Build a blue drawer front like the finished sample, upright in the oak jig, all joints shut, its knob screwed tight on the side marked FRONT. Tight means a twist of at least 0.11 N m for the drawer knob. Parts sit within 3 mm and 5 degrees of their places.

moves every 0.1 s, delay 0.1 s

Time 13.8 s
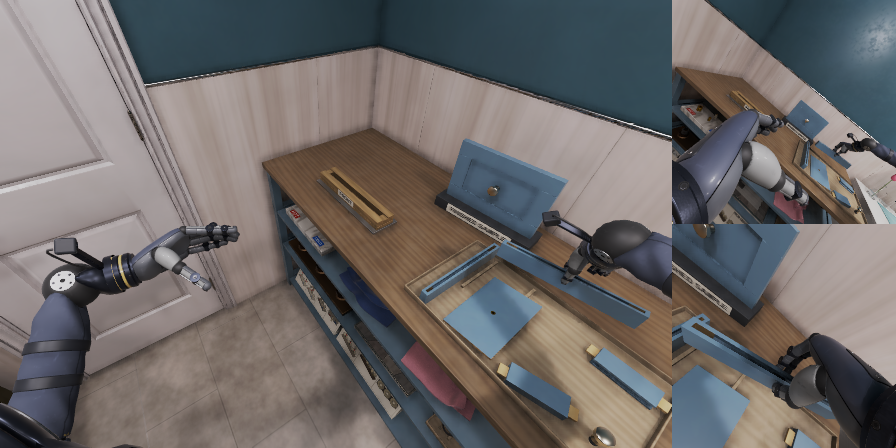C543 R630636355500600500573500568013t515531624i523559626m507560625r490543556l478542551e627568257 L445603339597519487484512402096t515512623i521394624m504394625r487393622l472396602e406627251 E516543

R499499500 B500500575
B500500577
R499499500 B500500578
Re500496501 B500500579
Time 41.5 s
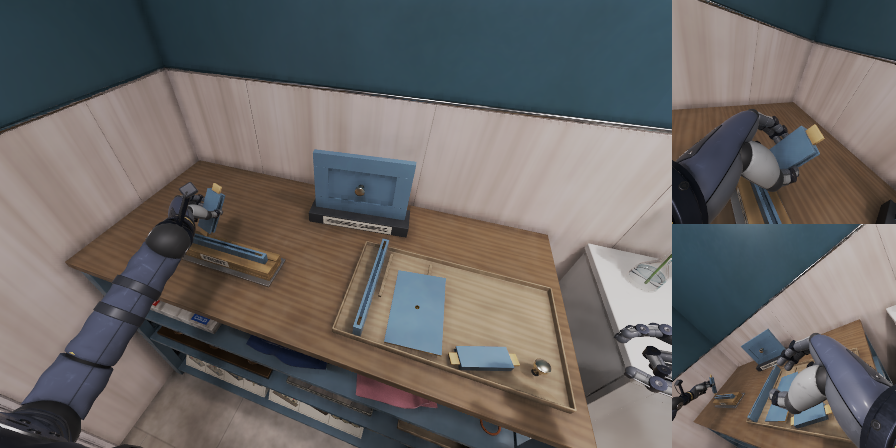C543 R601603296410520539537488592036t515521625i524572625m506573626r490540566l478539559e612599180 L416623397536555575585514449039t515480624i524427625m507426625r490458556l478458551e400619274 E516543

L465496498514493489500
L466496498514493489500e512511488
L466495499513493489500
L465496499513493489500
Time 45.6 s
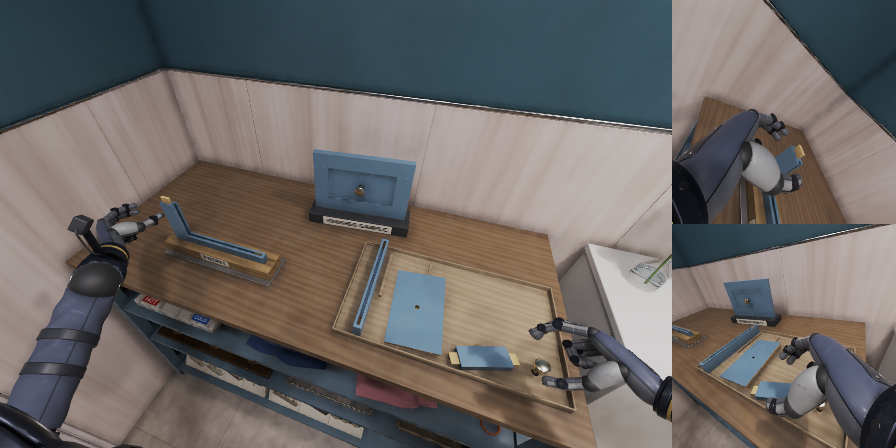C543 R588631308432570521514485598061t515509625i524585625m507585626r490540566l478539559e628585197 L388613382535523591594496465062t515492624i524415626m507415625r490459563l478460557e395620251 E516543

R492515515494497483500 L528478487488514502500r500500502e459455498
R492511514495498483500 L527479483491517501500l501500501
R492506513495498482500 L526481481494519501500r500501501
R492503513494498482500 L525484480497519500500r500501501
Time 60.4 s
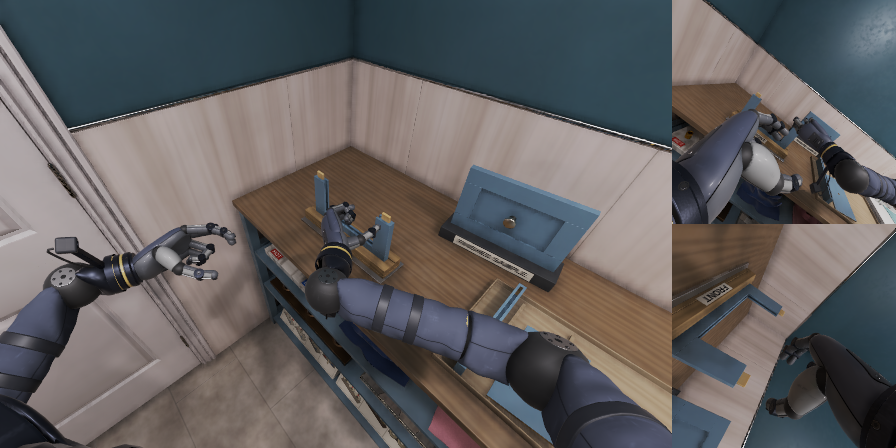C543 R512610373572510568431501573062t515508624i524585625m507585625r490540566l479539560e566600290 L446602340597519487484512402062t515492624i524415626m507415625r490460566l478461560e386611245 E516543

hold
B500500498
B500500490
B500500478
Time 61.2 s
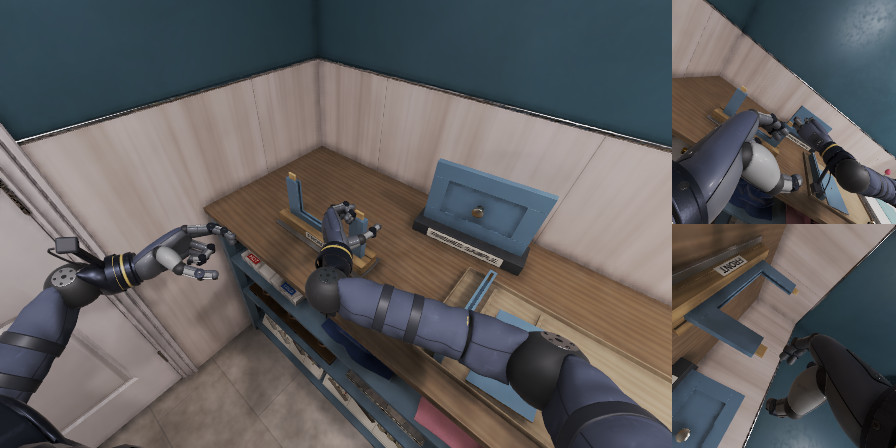C543 R513610373573510568432501573062t515508624i524585625m507585625r490540566l479539560e565600291 L446602340597519487484512402062t515492624i524415626m507415625r490460566l478461560e386611242 E516543

L501499500 B500500431
B500500427
R501500500 L501500500 B500500423
L501500500 B500500422
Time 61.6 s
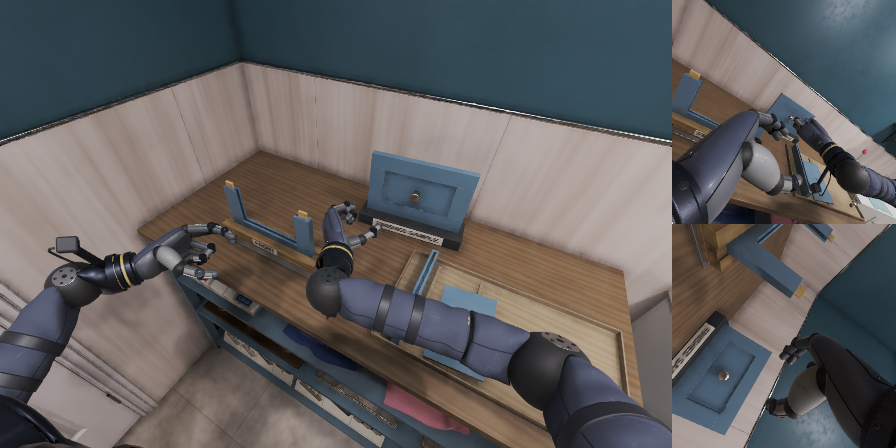C543 R513610373573510568432501573062t515508624i524585625m507585625r490540566l479539560e565600291 L447602340597519487484512402062t515492624i524415626m507415625r490460566l478461560e386611242 E516543

B500500422
B500500425
B500500429
B500500436
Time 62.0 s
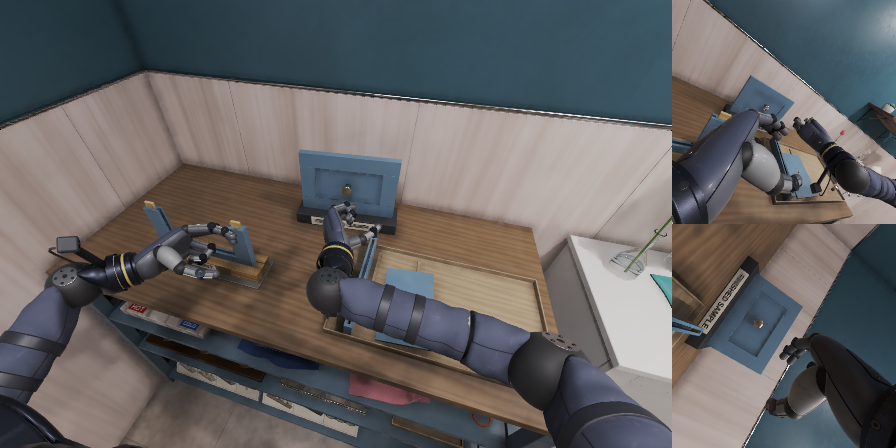C543 R513610373573510568432500573062t515508624i524585625m507585625r490540566l479539560e565600291 L447602340597519487484512402062t515492624i524415626m507415625r490460566l478461560e386611242 E516543

B500500443
B500500452
R499500500 L499500499 B500500461
B500500473
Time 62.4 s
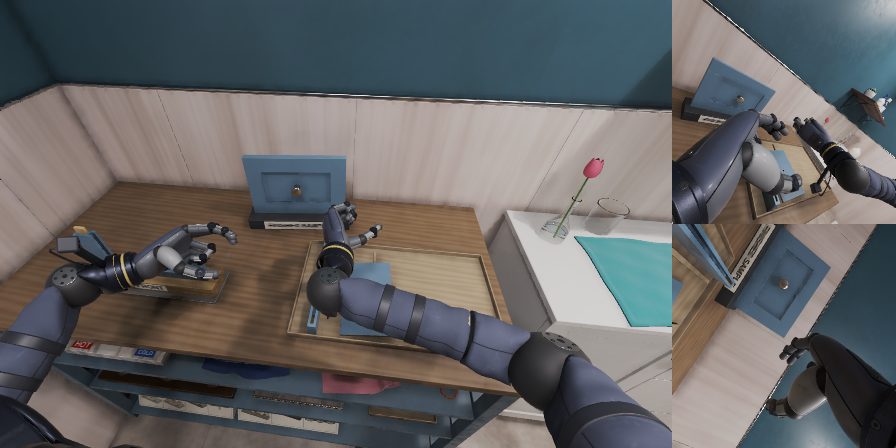C543 R513610373573510568431500573062t515508624i524585625m507585625r490540566l479539560e566600290 L447602340597519487484512402062t515492624i524415626m507415625r490460566l478461560e386611243 E516543

R498500499 B500500485
R497499499 L498500499
hold
R500500500
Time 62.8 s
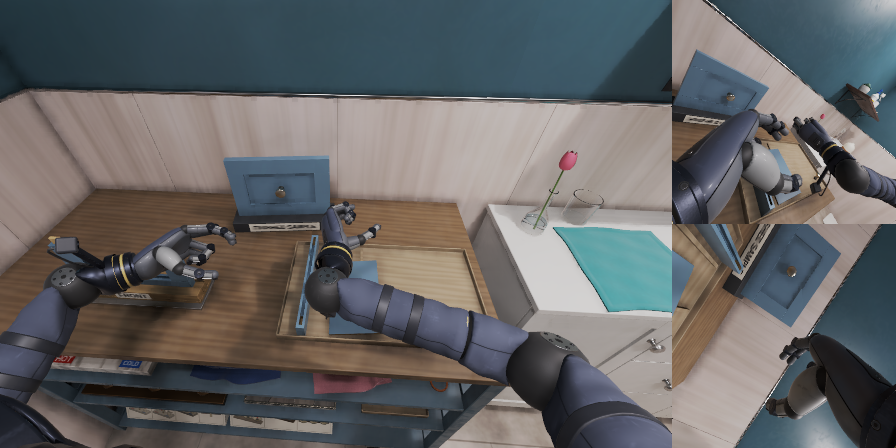C543 R512610373572510568431500573062t515508624i524585625m507585625r490540566l479539560e566600289 L446602339597519487484512402062t515492624i524415626m507415625r490460566l478461560e386611245 E516543

hold
hold
hold
hold
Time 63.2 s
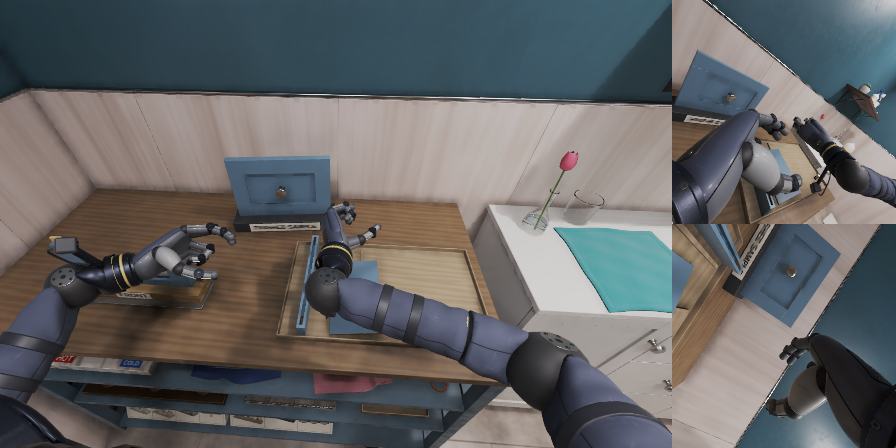C543 R512610373573510568432500573062t515508624i524585625m507585625r490540566l479539560e566600289 L446602339597519487484512402062t515492624i524415626m507415625r490460566l478461560e386611244 E516543

R504498497499500504500
R508497494498501509500
R513496491497501514500
R515495489496501516500
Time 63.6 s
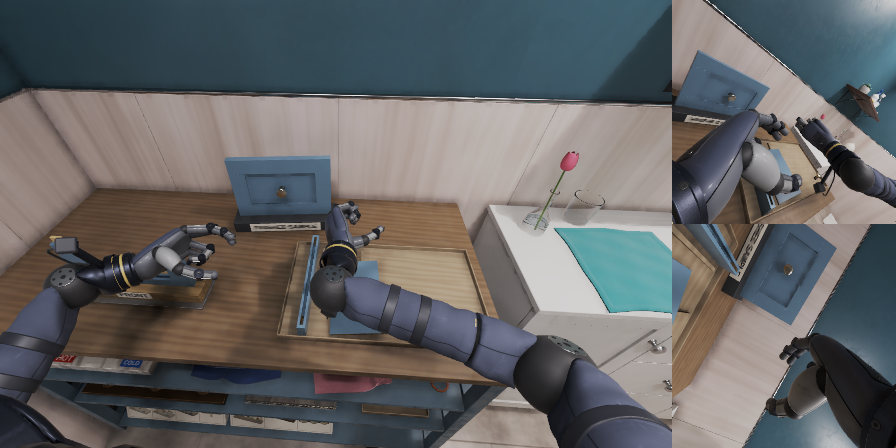C543 R515610371572518567432496573062t515508624i524585625m507585625r490540566l479539560e569601289 L446602339597519487484512402062t515492624i524415626m507415625r490460566l478461560e387611244 E516543

R517495488496502517500
R517495488496502518500
R517495489496502519500
R517494489496502518500 L502500500t500495500i500504500m500504500
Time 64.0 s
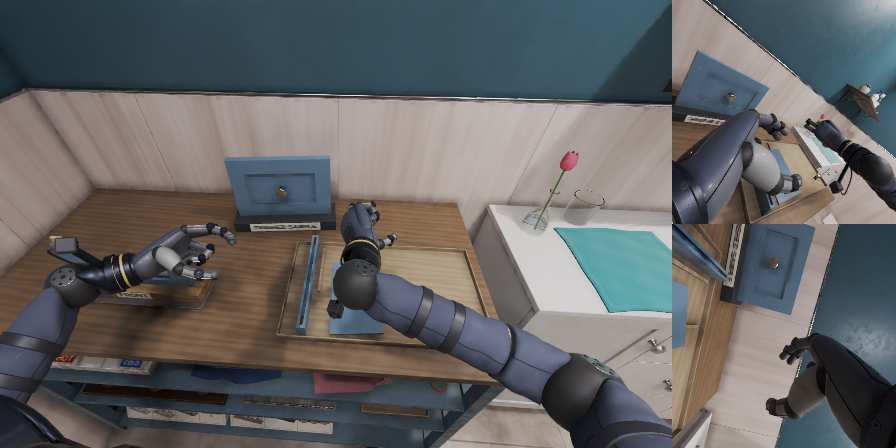C543 R522609366565541564437483575062t515508624i524585625m507585625r490540566l479539560e576604284 L446602339597519487484512402062t515492624i524415626m507415625r490460566l478461560e386611244 E516543

R517495488495502518500e519504489 L512502500502502503500t500494500m500505500
R518495488495501518500 L524505500504504507500i500504500m500505500
R519495488496501518500 L537507500506505510500t500499500i500501500m500501500
R519496486496502518500 L546509500508506512500t500494500i500503500m500503500r500500499l501500499
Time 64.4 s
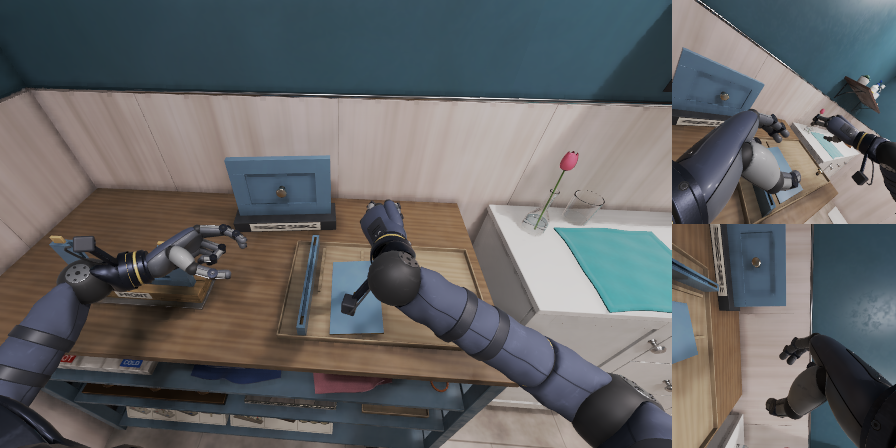C543 R529607361552561559444472578062t515508624i524585625m507585625r490540566l479539560e585606279 L453604340595526484479515403052t515487624i524419626m507420625r490460566l478461560e386611247 E516543

R519495485496502518500 L550509500508507513500t500498500m500502500r501500500l501500500
R520495485496502518500 L551510500508508514500t500493499i500504499m500504499r500500499l500500499
R520496484496502518500 L551510500509508514500t500501500i500501500m499500500r500500501l500500501
R520496483496502518500 L551510501509507514500
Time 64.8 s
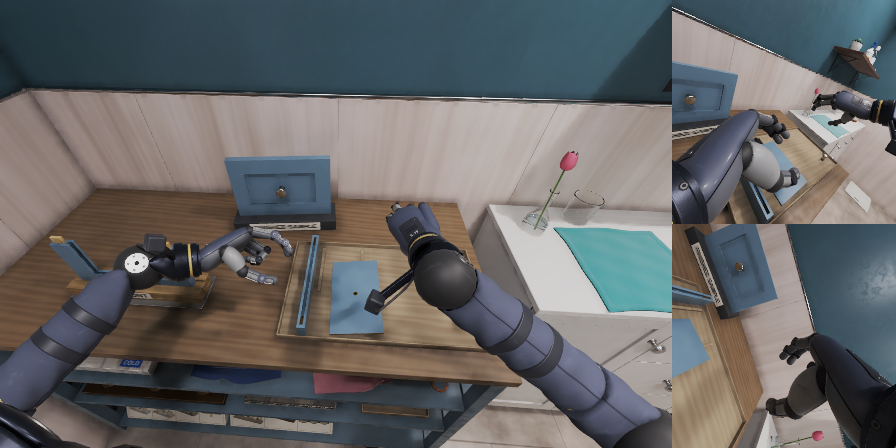C543 R536606354534577554456463582062t515508624i524585625m507585625r490540566l479539560e593609271 L475609339586546477465521409044t515482624i524422625m507423625r490460566l479461559e384609259 E516543

R521496482496501518500 L551510500509507513500m500499500
R521496481496501518500 L551510500509507513500
R521496480496502518500e522500472 L552510499508507514500r500500499
R522496479496502518500 L552510500508507514500
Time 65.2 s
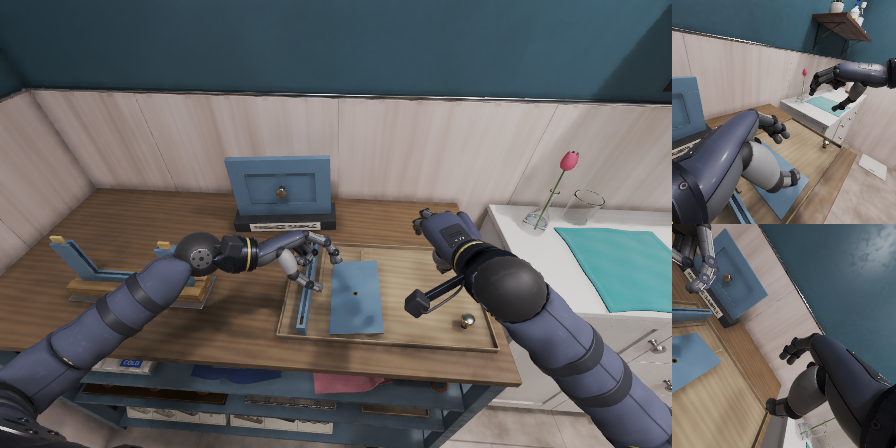C543 R544604346513587548468457585062t515508624i524585625m507585625r490540566l479539560e601611260 L496615339572565476450524417048t515485624i524422626m506422625r490460567l479461560e390609278 E516543

R523496479497502518500 L552510500509507514500
R523496479497502518500 L552510499509507514500
R523497479497501518500 L552510499509507513500
R524497479497501518500 L552511499509507513500
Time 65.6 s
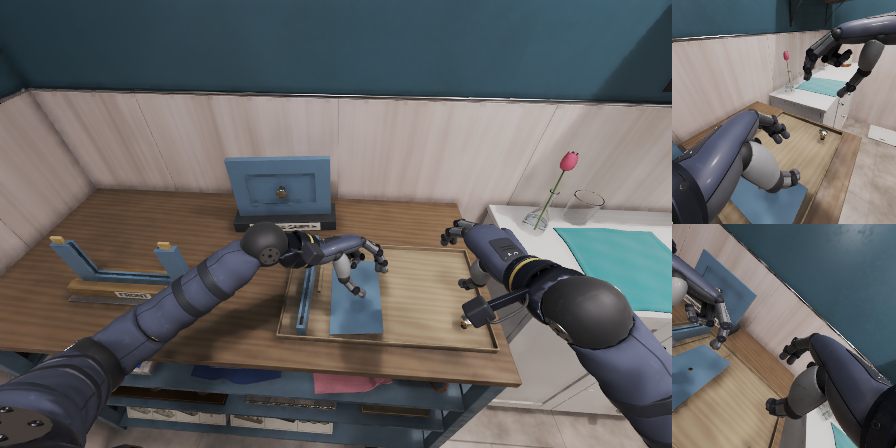C543 R553603336490589544483455588062t515508624i524585625m507585625r490540566l479539560e611611246 L518620339553581477436522426048t515485624i524422626m506422625r490460566l479461560e408615294 E516543

R524497478497502519500 L552511499509508514500
R524498478497502519500 L552510499509508514500
R525498478497502518500 L552510499509507513500
R525498477497502518500 L552511498508507513500
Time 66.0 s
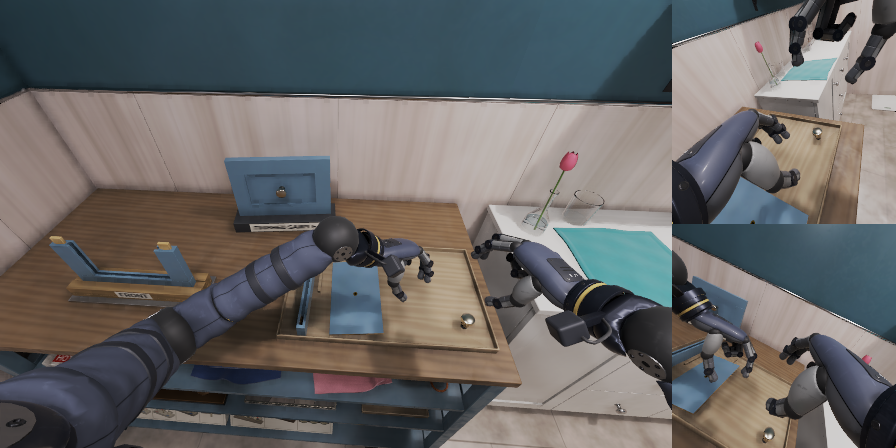C543 R563602327466585540498456590062t515508624i524585625m507585625r490540566l479539560e619606227 L540625340533593484424516437048t515485624i524422626m506422625r490460566l479461560e432615307 E516543

R525499477498502518500 L552511498508507513500
R525500478498502518500 L552511498509507513500
R525500479498501519500e509467458 L551513498509508513500
R525500480498501519500e504471463 L548517498508507512500e553476505
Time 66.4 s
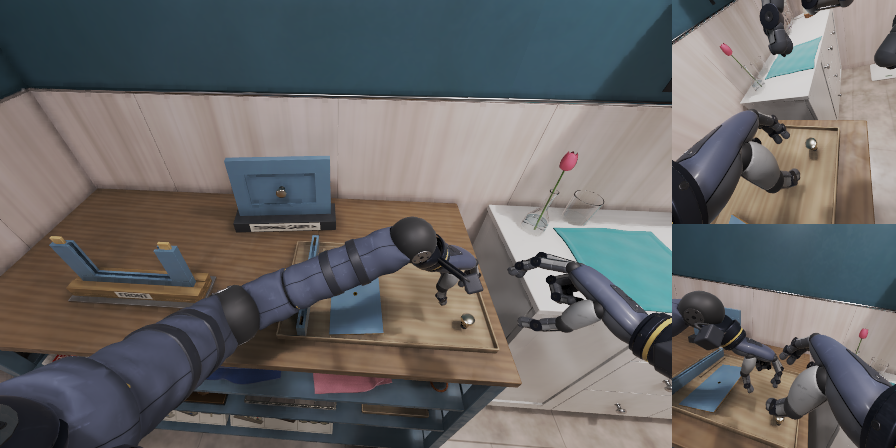C543 R573601317445574539512461591062t515508624i524585625m507585625r490540566l479539560e626595206 L562631339512599493415506448048t515485624i524422626m506422625r490460566l479461560e457609313 E516543

R525502481498502519500e495488467 L535527498506505508500e535477506
R525503482497502519500e482513472 L519534500504503504500e517482506
R523503482498501519500e473530477 L506533501e505490505
R522503482499501518500 L500526501e500495504
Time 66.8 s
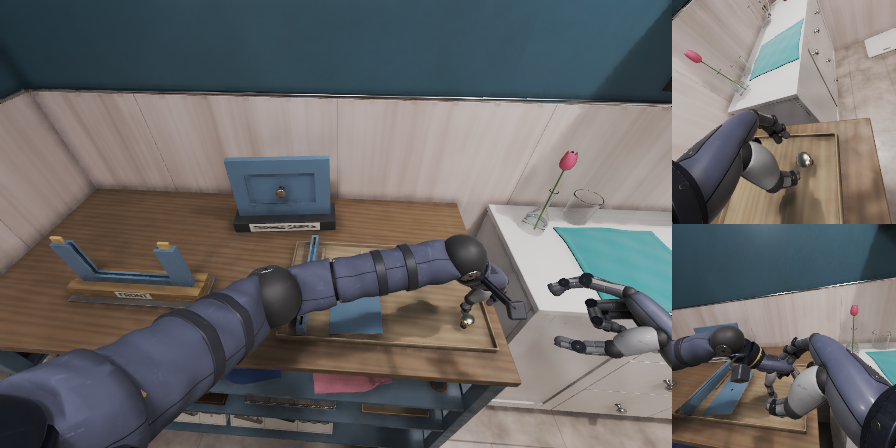C543 R584601309427557538525469592062t515508624i524585625m507585625r490540566l479539560e623590191 L575643340499600501411500454048t515485624i524422626m506422625r490460566l479461560e473599316 E516543

R523504482498501519500 L498515500
R524505482498501519500
R524505483499501518500 L500501499500500500500
R522505484499500517500 L500500500
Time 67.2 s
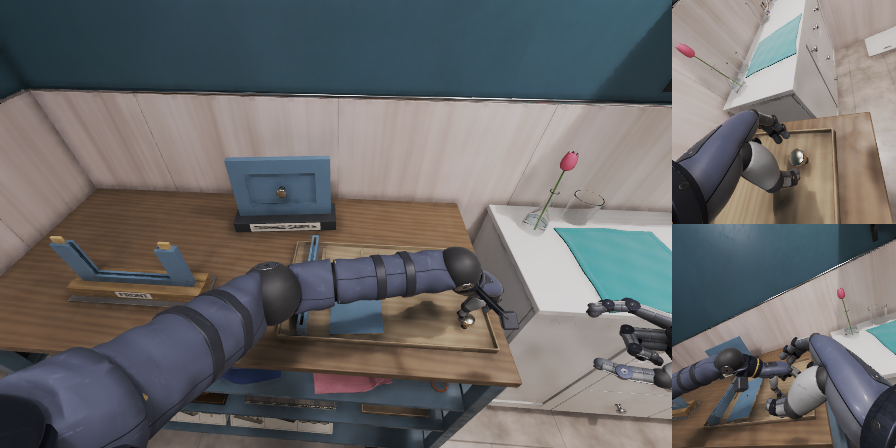C543 R593601302416538539533478592062t515508624i524585625m507585625r490540566l479539560e612603184 L575648339500600500411500454048t515485624i524422626m506422625r490460566l479461560e473598317 E516543

R517504487499500514500
R512502491499500510500
R505501495499500505500
R501500499
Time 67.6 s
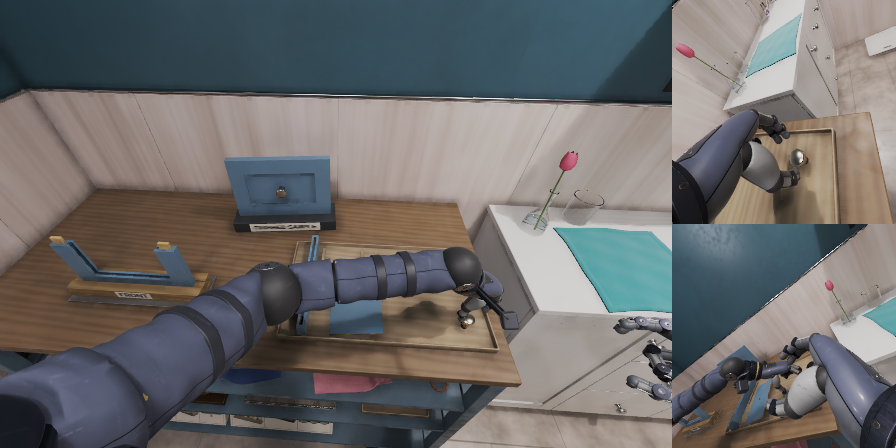C543 R601602296410520539538487592062t515508624i524585625m507585625r490540566l479539560e606608182 L575648339500600501411500454048t515485624i524422626m506422625r490460566l479461560e474598317 E516543

hold
R500500500500500500500
R500500500 L500501500
L500508500e501497502
L501516500499500500500e502495503
